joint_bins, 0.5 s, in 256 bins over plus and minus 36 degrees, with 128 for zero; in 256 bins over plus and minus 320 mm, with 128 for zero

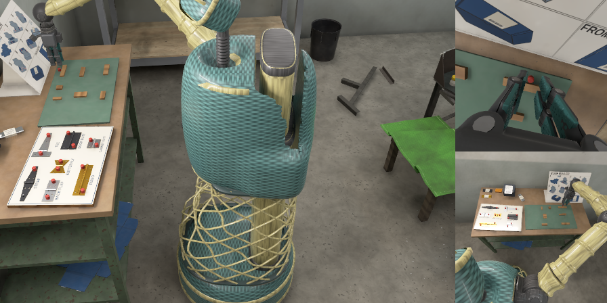R joints 127 42 28 74 -52 -68 3, 858 -509 69, 0 1 -100, 12 -99 -1, 24. Torso joints 501. Base. Camera -41 1354 1208, 4 -74 -67, -100 -5 0

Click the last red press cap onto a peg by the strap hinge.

127 128 128 128 128 129 128 55 128 128 128 128
